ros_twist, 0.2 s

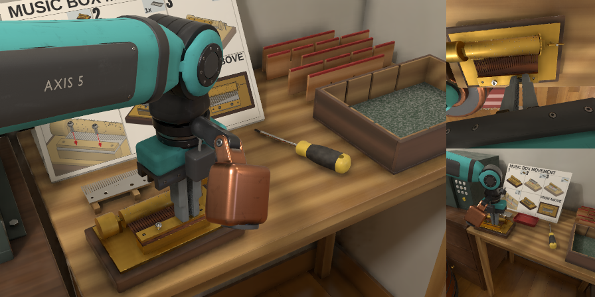R 679 97 68, -1 0 -100, 98 -18 -1, 8. Camera 306 -272 524, 64 52 -56, 62 -78 -2

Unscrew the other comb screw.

twist: {linear: {x: 0.000, y: 0.000, z: 0.000}, angular: {x: 0.02, y: 0.00, z: 2.07}}
gripper: {position: 0.000}
